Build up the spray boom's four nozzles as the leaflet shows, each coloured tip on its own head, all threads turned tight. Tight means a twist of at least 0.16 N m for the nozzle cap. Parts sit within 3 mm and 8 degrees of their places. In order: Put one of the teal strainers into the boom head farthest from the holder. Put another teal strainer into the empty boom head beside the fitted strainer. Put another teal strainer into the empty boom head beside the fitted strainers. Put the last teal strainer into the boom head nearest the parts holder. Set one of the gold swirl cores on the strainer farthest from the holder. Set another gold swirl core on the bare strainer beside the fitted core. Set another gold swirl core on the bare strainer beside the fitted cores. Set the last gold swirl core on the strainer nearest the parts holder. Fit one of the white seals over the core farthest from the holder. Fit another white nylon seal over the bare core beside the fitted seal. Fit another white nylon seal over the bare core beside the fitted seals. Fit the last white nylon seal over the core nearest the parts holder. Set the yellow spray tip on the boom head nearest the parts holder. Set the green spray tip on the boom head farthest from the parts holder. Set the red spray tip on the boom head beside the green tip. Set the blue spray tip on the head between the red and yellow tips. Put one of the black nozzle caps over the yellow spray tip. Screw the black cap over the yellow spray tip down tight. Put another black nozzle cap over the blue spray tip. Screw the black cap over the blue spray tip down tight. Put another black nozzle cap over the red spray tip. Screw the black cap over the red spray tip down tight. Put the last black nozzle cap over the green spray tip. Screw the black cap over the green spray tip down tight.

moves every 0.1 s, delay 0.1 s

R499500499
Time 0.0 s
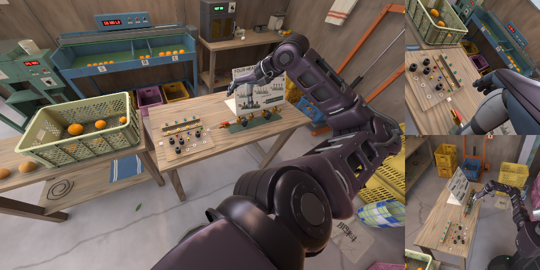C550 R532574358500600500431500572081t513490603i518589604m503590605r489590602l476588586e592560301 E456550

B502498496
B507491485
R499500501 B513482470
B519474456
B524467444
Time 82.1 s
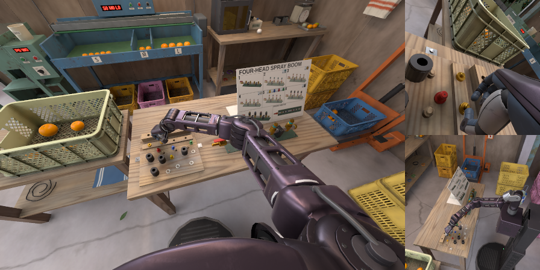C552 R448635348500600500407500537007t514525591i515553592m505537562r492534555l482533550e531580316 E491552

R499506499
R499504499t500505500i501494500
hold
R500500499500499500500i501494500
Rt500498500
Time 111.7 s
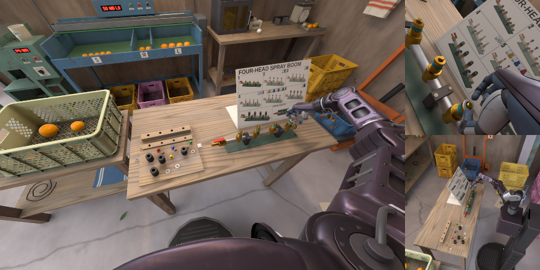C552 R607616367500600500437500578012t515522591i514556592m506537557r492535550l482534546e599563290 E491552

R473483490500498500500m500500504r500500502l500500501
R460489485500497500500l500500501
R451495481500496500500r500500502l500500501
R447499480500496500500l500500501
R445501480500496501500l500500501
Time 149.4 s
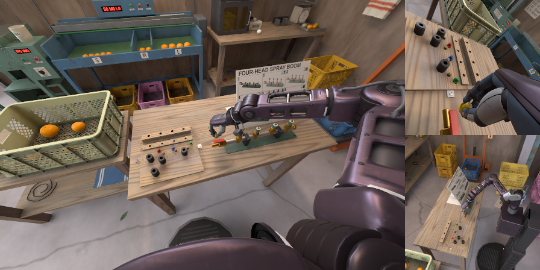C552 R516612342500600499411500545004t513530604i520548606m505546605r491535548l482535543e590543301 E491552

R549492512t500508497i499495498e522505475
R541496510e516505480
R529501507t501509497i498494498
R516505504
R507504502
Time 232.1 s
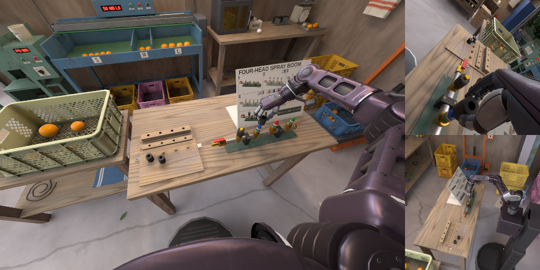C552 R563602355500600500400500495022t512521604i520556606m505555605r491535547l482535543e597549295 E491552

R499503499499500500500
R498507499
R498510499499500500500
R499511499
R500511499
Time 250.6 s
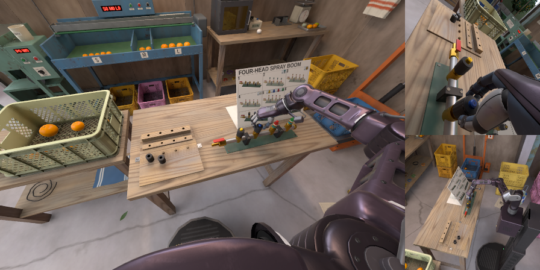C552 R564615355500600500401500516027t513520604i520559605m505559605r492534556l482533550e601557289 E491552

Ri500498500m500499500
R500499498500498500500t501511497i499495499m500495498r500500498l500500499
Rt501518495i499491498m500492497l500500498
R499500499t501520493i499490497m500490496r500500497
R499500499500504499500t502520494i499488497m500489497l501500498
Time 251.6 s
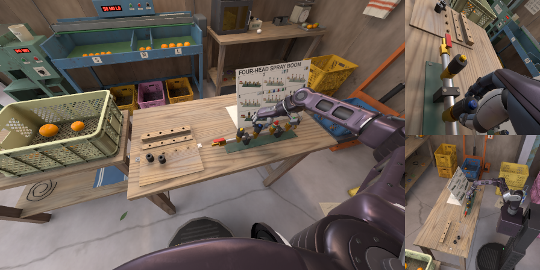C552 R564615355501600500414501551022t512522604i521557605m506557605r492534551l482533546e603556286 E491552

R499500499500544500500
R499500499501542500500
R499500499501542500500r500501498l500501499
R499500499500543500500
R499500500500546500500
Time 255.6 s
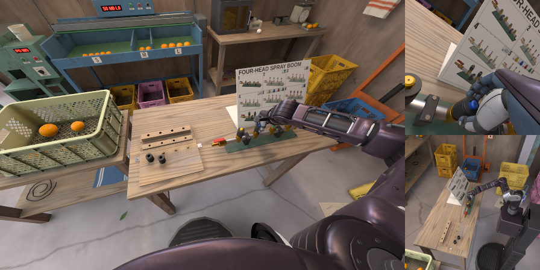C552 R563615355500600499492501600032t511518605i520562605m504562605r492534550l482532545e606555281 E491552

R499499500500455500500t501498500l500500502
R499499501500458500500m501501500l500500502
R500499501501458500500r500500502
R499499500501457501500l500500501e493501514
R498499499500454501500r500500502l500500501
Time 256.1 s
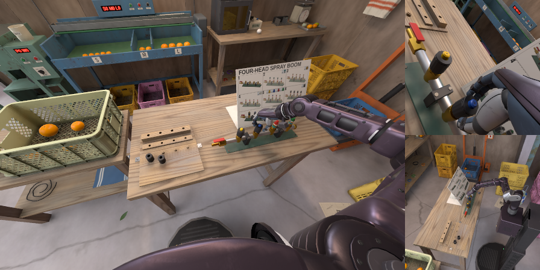C552 R564615355501600499429501571034t512516605i520562605m505563605r492534553l482532547e606555280 E491552

R498499500500451500500t500506500i500495500m500495500r499500502l500500503
R498500499500446500500
R498499499500457501500i500495500m500495500r500500501
R498499499500482501500t500505500i500500499m500499500
R499499499500512499500t500506498i500498499m500498499
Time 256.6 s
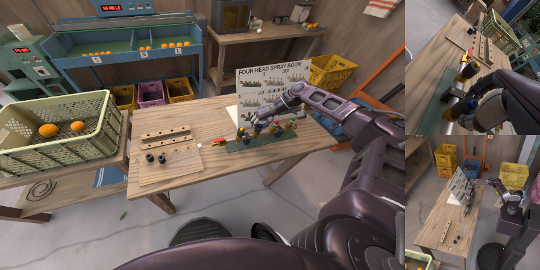C552 R564615355499600500400499499026t513520605i520558606m505558605r492534555l482532550e597558293 E491552

R500499498500536499500t500514496i499495499m500495498r500500498l501501498e520492474
R500499498500547499500t501520493i499490498m500491497
R499499499501549500500t503520494i499489498r500500497
R499500499501547500500i498488497m499490496l500500498
R499499499501544500500i498489497r500500498
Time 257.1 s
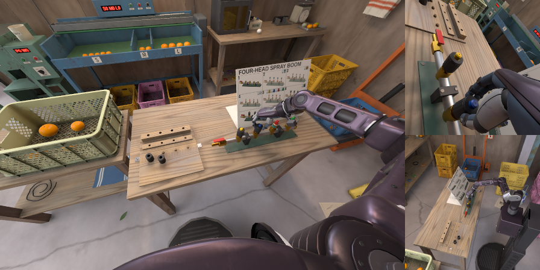C552 R564615355501600500427501568022t511523604i521558605m505558605r492534552l482533548e606554282 E491552

R499499499500541500500r500500498l500500498
R499500499500541501500m500491497r500500498l500500498
R499500499500543500500
R499499500501546500500r500500498l500501498
R499499500501550500500
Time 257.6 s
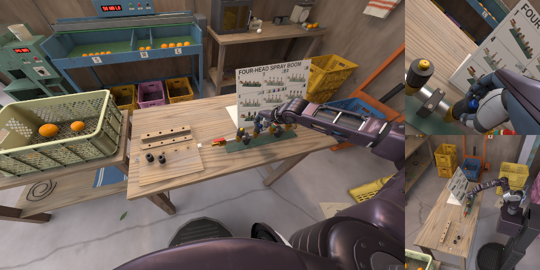C552 R563615355500600499494501600022t511523604i520558605m505557605r492533550l482534545e606554280 E491552

R499499500501549500500t503514496i499492498m500493498l500500499
R500499501500535499500t501504499i500498499m500498499r500500501l500499501
R500499500500514499500t500499500i500501500m500501500
R500499500500487500500t500498500i500504500m500504500e505494493
R500499499499465500500t500497500i500506500m500505500
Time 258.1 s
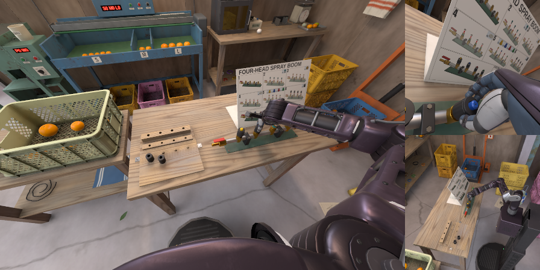C552 R564615355500600500539500592026t511520604i521558605m505558605r492533550l482533545e602556287 E491552

R500499499499455500500i500503500
R500500499500453500500t500498500m500501500
R499500500500455500500t501498500r500500502l500500501
R499500500500458500500t501504500i499497500m500497500r500500506l500500505
R500499500500459501500t501505500i499496500m500496500
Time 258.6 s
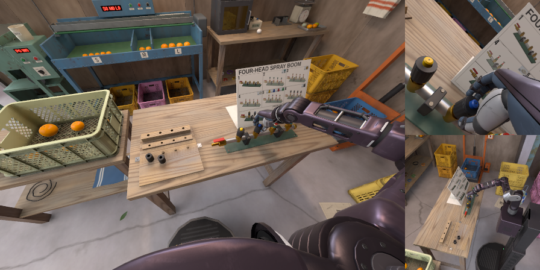C552 R563615355501600499463501593032t512517604i521562605m505562605r492533551l482533546e607554279 E491552

R500499500500459500500i499496500m500496500
R499499500501468500500t500504500i500501500m500496500
R498499499501483501500t501500500i500499500m501500500
R498499499t500508498i500496499m500498499r500500499l501500499
R498499499500499500500t500516495i499492498m500494497r500500497l501500498
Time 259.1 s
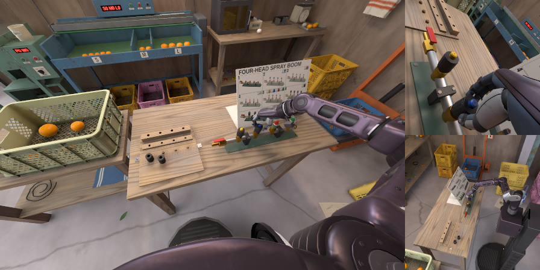C552 R564615355500600500422500563026t513521605i520560605m505559605r492533556l482533550e605555282 E491552

Rt500515496m500494498
R498499499500509499500m500493498r500500497l500500498
R498499499500525499500t500514496l500500498
R499499499500536500500t501515496r500500498
R499500499500540500500t502516495i499493499m500493498r500500498l500500498
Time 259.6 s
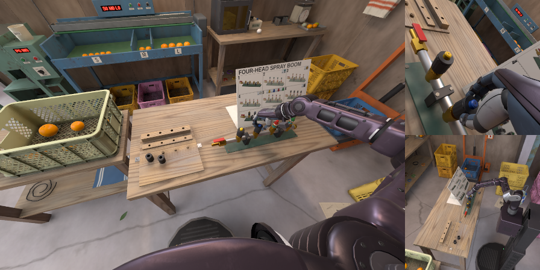C552 R564615355501600499438501579023t511523604i520558605m505558605r492533552l482533547e606554281 E491552

R499500499500541500500t503518494i499492498m500492497r500500498
R499500500501542500500t504520494i499491498m500490497r500500498l500501498
R499499500501547500500r500500498
R499499501501552500500t503516495i499493498m500492497l500500499
R499499501501541500500t501506499i499497500m500497499r500500501e488501521
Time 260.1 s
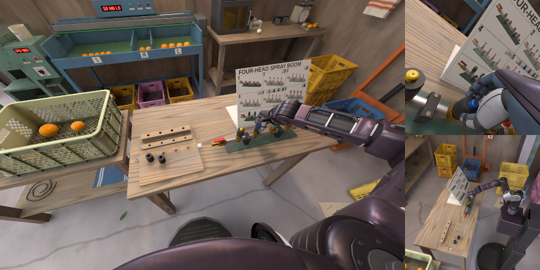C552 R563615355500600499521500598022t512523604i521558605m505558605r492533549l482534544e604556284 E491552

R499499501501523500500t499499500i500501500m500501500l500499501
R500499500500509500500t500498500i500503500m500503500
Rt500497500i500505500m500505500l500500501
Rm500503500
Ri500501500
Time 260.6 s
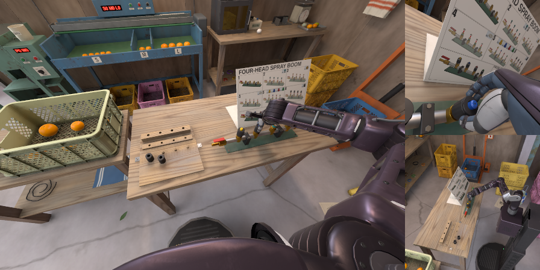C552 R564615355500600500541500591031t511519605i520562605m505562605r492533550l482533545e602555287 E491552

R499500500500497500500t501498500r500500501l500500501
R499500500500481500500t501498500r500500503l500500502
R499500499499462500500t501498500l500500502
R500499498500453500500i499500500m500501500r499501503l500500502
R500499499500452500500t501499500r499501503l501500503
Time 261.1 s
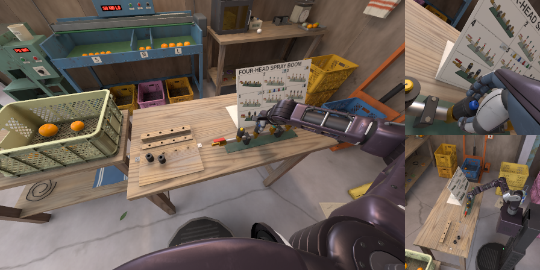C552 R564615355500600499498501600033t512517604i520562605m505562605r492533553l482533548e606554281 E491552

R499499500500454500500i500501500r500500502l501499502
R499499501500457501500r500500501l500500501
R500499500501459500500
R499499500501458500500
R498499499500457500500t500501500i500499500m500499500
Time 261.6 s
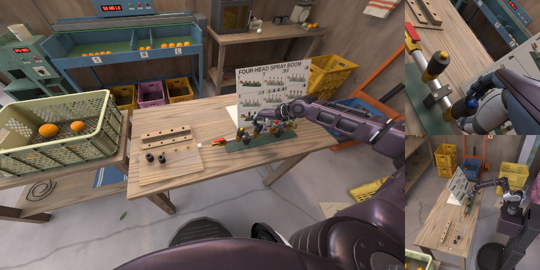C552 R564615355501600499434501575034t513516604i520563605m505563605r492534555l482533550e607554280 E491552

R498499499500453501500t500505500i500496500m500495500e486503523
R498499500500450501500
R498499500501463501500t500505500i500496500m500495500
R498500499500486500500t500504500i500496500m500501500
R499499499500515499500t500500499i500496500m500502500
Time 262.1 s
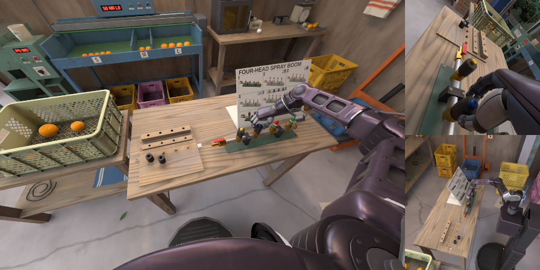C552 R564615355500600500401500513026t513520605i520559605m505559605r492534555l482533550e599557291 E491552

R499500499500539499500t500502499i499500500m500498499
R500500499501548499500t501511497i499497499m500494498r500500499
R500499499501546500500t502517496i499493498m500491498r500500497l501500498
R499499499500543501500t502520494i499489497m499490497
R499499499500541501500i498489497
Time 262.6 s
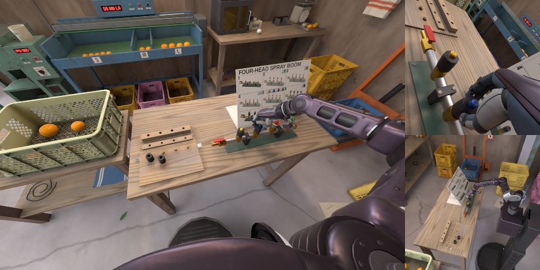C552 R564616355501600500430501572023t513523604i521558605m506558605r492534553l482533548e605555282 E491552

R499499500500540500500m500490496r500500498l500500498
R499499500500541500500t503519494r500500498
R499499500501547500500t505519494r500500498l500500498
R500499500501549500500
R500498501501541500500t510519495m498488496r500500498l501501498
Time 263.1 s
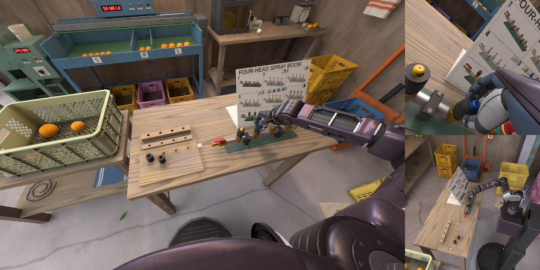C552 R563616355500600499499501600022t507523603i520557605m506559605r492534551l482533546e606554280 E491552

R500498500501527500500t512519495
R500498500501514500500t514519494r500501498l500501498
Rt515520494m500491497
hold
R496499500t513520493i498490497m500495498r500501499l500501499
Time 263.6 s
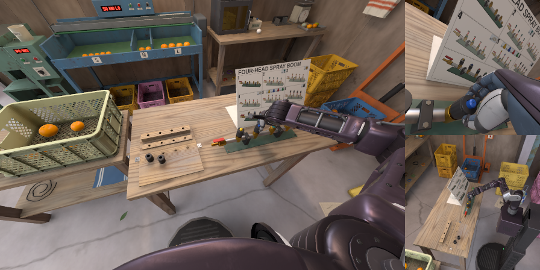C552 R564615355500600500533500595019t508523604i520557605m505553604r492534548l482534543e603556285 E491552

Rt510515496i498492498m500497499
R496499500500498500500t503505499i499497499m500499499l500500501
R496499501500497500500t500499500i500501500m500501500r500499501l500499501
R496499500499496500500t500497500i500503500m500503500
R497499500499493500500t501495500i500505500m500504500
R498500500500479500500t504494500i500506500m500506500r500500502l500500501
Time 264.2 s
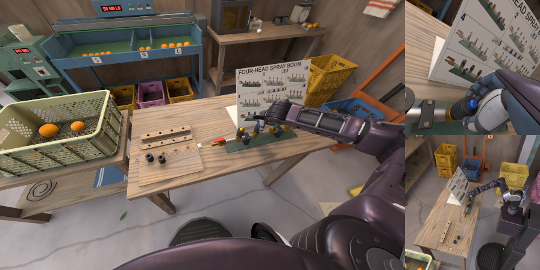C552 R564615355501600500527500596027t507520604i520561605m505558604r492534548l482534544e604556285 E491552

R499500499500464500500t505495500i500502500m501506500r500500505l501498503e510492484
R500500498499457501500t504498500m501504501l501499504
R500499499499455501500r500500502l500500503
R499500500500457501500r500500502l500500503
R499499501501459500500m500499500r500500503l500500503
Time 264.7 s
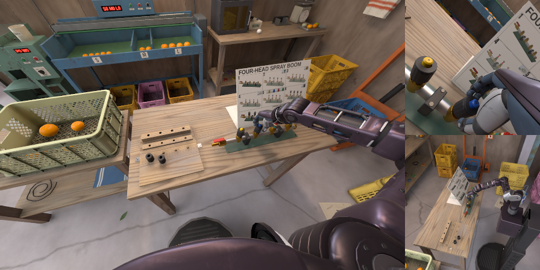C552 R564616355500600499457501590035t512515604i520563605m506563605r492534553l482533548e607553280 E491552

R499499500501459500500t501505500i500496500m500495500
R499499500500457500500
R498499500500467501500i500496500m500495500
R498499499501487501500t500503500i500501500m500495500
R498499498501509500500t500500501m499500500
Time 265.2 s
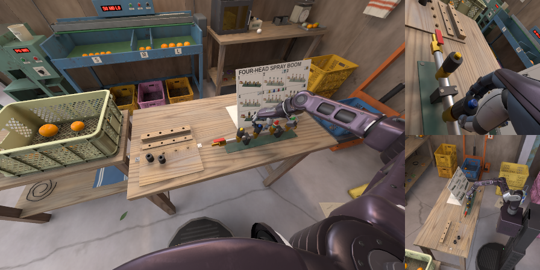C552 R564616355500600500415500553027t513519604i520559605m505558605r492534556l482533550e604555284 E491552

R499500498500528499500t500506499i499497500m500498499r500500499l500500499
R499500498500538499500t501514497i499492499m500494498r500500497l500500498
R499499499500541500500t502519494i499489498m500490496
R499499499500540501500l501500498
R499499500501537500500t506513497i499493499m499489497r500500498l501501498
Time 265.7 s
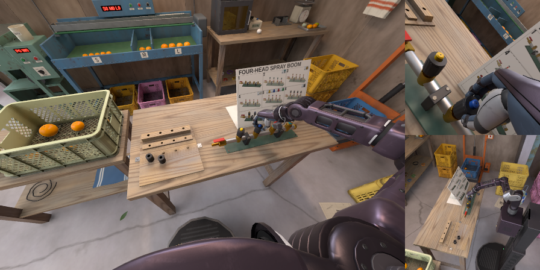C552 R564616355501600499455501589022t508523604i520557605m506558605r492534553l482533549e607554280 E491552

R499498500501529500500t509515496i498492498m499488496r500500498
R499498500501520500500t512517495i498491497m499488496r500500498l500500498
Rt512519494m499488495r500500498l500500498
R499498499500503500500t513519494i498491497r500500498
Rm500490496r500500498l500500498
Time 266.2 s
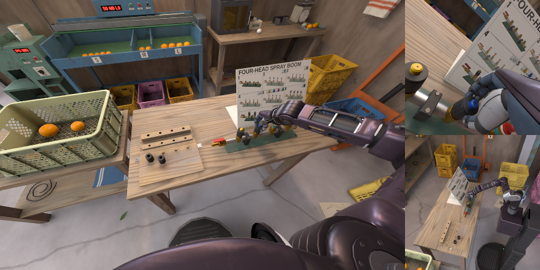C552 R564616355500600500490500599021t508523603i521557605m505556605r492534550l482534545e606554280 E491552

Ri497489497r500501498
Rt507510498i498494499m500495499r500500499
R497498499500498500500t500501500i500499500m500499500r500500501l500500501
R497499499500496500500t500498500i501502500m499502500
R497499500500495500500t500496500i501504500m500504500
R498496499500496500500t502493500i500507500m500507500r500500502l500500501
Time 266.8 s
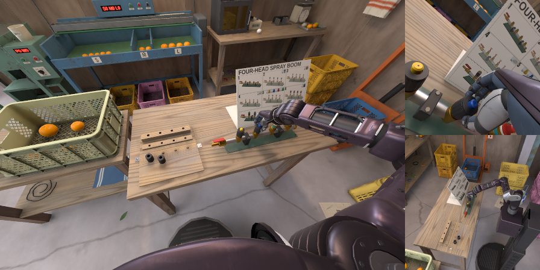C552 R564616355501600500486500599026t508520604i521560605m504558605r492534550l482534545e606554280 E491552

R499489499t504492500i499505500m501507500r500499502l500500501
R499480499500498500500t504495501r500499503l500500501
R497472499500498500500l500500501
R488472497500497500500t501500500i499500500l500500501
R473479493500494500500r499501503l500499503
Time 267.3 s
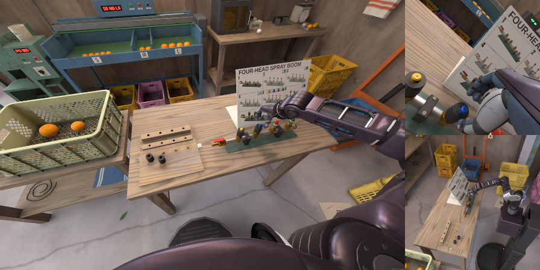C552 R563607355500600500482500598039t512513605i520565605m505565605r492533553l482534546e607553279 E491552

R459489489500491500500l500499503
R450497487500489500500t501500500
R445503485499489500500
R443505485499489500500
R443506484500488500500e479502529
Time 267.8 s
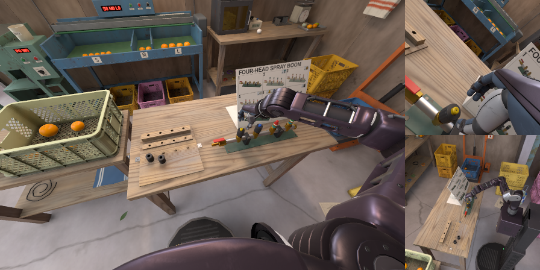C552 R540603348501600500466501594038t513514604i520565605m505565605r491534555l482533550e603552286 E491552

R444508484500488501500e477501529
R446511485500488501500
R445513485500488500500
R445513485500489500500
R445512485500489500500
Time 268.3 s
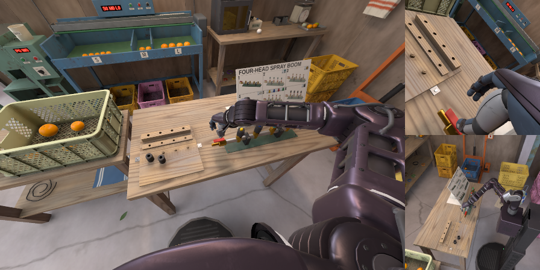C552 R511609341501600500446500584038t513514604i520565605m505565605r491534555l482533550e590555302 E491552

R446512485500489500500
R446513485500488501500e459510523
R446513485500488501500
R446513484500488500500
R446513484500489500500
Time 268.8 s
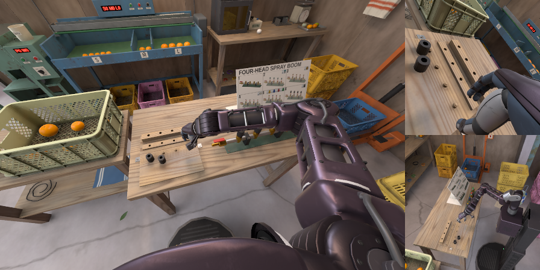C552 R480617332501600500428501570038t513514604i520565605m505565605r491534555l482533550e564563317 E491552

R446512485500489501500e452511511
R449513486500489501500e454508508
R454514487501490500500
R464513489501492500500
R477512493500494501500
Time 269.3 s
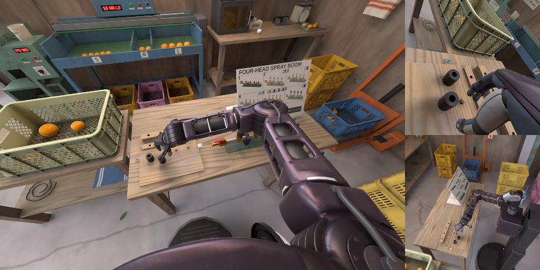C552 R457623326501600500418501557038t513514604i520565605m505565605r491534555l482533550e545567320 E491552

R488509496
R496504498500499500500
R499501499
hold
hold
R500503499501500500500
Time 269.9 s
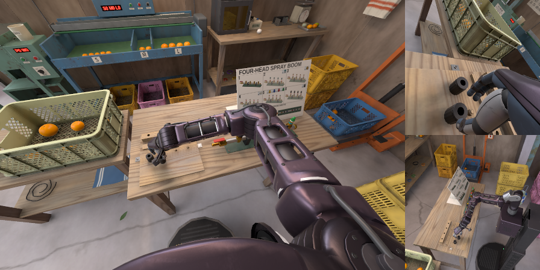C552 R453626324500600500415501553038t513514604i520565605m505565605r491534555l482533550e539570320 E491552

R501507498501499501500
R501511498
R501513499
R500512499
R499510499
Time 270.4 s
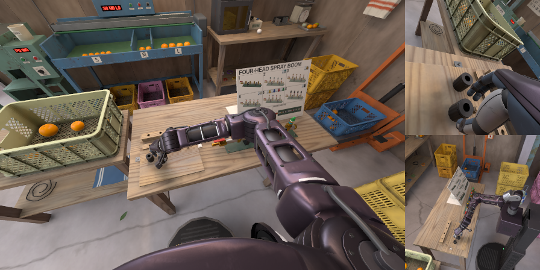C552 R453632324500600500415500552038t513514604i520565605m505565605r491534555l482533550e539574319 E491552

R499506499
R499504499t500505500i500495500m500495500
hold
Ri500495500m500495500
Rt500504500i500495500m500495500
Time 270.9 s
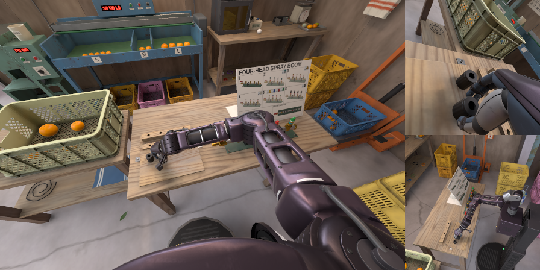C552 R453634324499600500415499552029t513518604i520560605m505560605r491534555l482533550e539575318 E491552

Ri500495500m500495500
Rt500503500i500495500m500495500
Rt500499500i500501500m500497500
Rt500508499i500497499m500497499r500500499
Rt501517496i499493498m500495497r500500497l501500498
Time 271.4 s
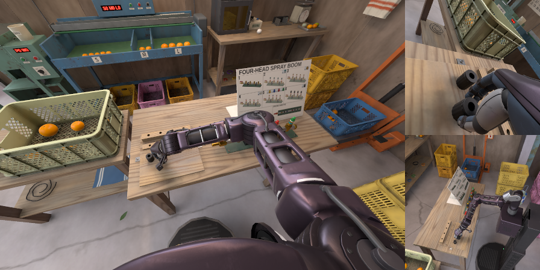C552 R453633324499600500415499552025t513518605i520557605m505556606r491534555l482533550e539575318 E491552

R500499500
R500493499t501514496m500494497
R500484499t501515496i499491498m500492498r500500498l501500498
R500474499r500500498e502480506
R504467500500499500500r500500498l500500498e505476506
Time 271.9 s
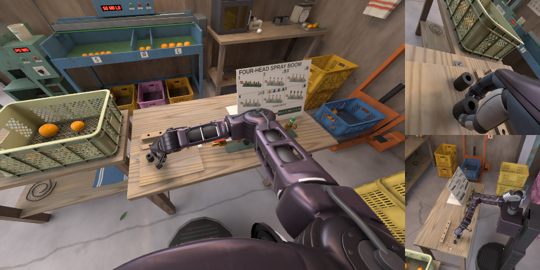C552 R453629324499600500415499552023t513521604i520557605m505556605r491534552l483533547e539573319 E491552

R517469504500498499500t501516496r500500498l500500498e519477504
R531473508500498500500i498491497m499491496r500500498e533479501
R543479511500498500500t502518495i498490497r500501498l500501498e545481497
R550484513500497500500t502519494r500501498e550482492
R553487513500497500500t502521493i498489497m500491496e553483487
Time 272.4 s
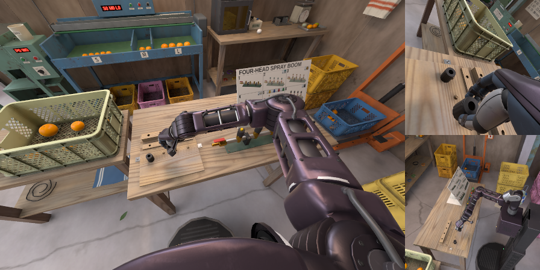C552 R468615328500600501413499550022t513521604i520556605m505555605r492534549l482534544e552562320 E491552

R552488513500497500500m500491497r500501499l500501499e551484483
R552488513500497499500r500501499e547485480
R552488513500497499500e545483477
R552488514500497499500
R552488514500497500500
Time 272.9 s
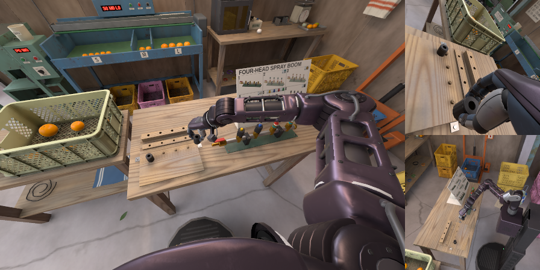C552 R498608337500600501410499544022t513521604i520557605m504556605r492535547l482535543e582552308 E491552

R552487514499497500500
R552487514500497499500
R552488514500497499500
R553490513500497499500
R553492514500497499500
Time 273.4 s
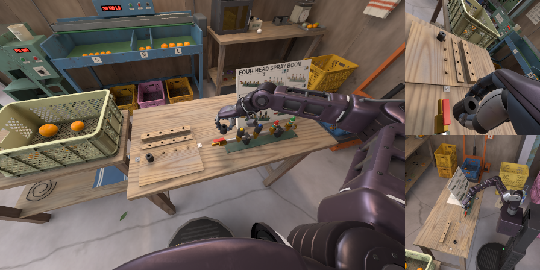C552 R526602345499600501408499540022t513521604i520557605m504556605r492535547l482535543e598550294 E491552

R553494514500497500500
R553495514500497500500
R553496514500497499500e509499488
R553498514500497499500e505498493
R553498514500497499500t501520494m501490496r500501499e502499497
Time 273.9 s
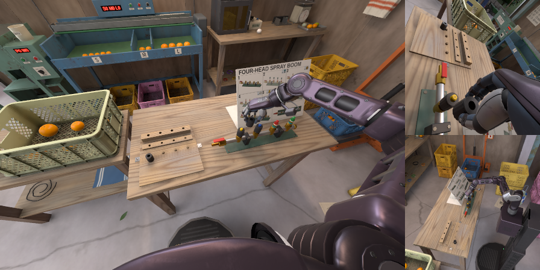C552 R552600352499600500407499536022t513521604i520557605m504556605r492535547l482535543e603551287 E491552

R554498514500497499500
R553498514500497499500
R548500513501497499500
R540503511501497499500
R527507507
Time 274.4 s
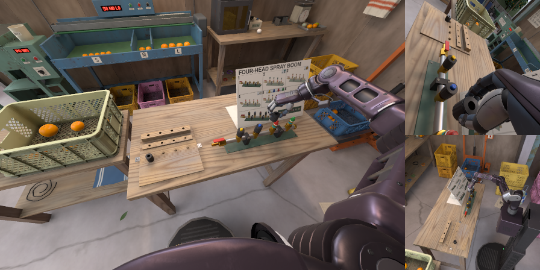C552 R581600359499600501405499530022t513521604i520556605m506556605r492536547l482535543e601552289 E491552

R514508504500499499500
R505505501
hold
hold
hold
hold
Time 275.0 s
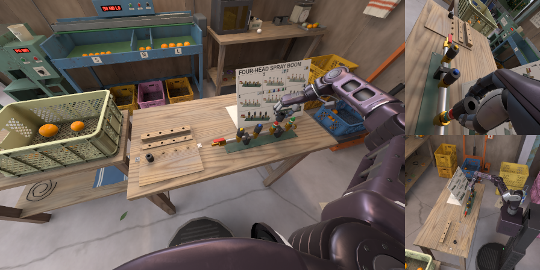C552 R585603361500600501404500529022t513521604i520556605m506556605r492536547l482535543e599553291 E491552

R498502500
R498504501499500501500
R498508501
R498510500
R499510499
R499509499
